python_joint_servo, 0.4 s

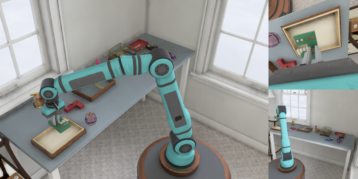R joints -70 13 93 0 73 49, 309 682 870, 1 0 -100, -37 93 0, 13. Base. Camera -862 846 1956, 70 -38 -61, -46 -89 2
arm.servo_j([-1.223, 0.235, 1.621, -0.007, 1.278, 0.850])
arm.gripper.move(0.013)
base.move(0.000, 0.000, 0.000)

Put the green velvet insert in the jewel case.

arm.servo_j([-1.243, 0.275, 1.615, 0.003, 1.240, 0.814])
arm.gripper.move(0.000)
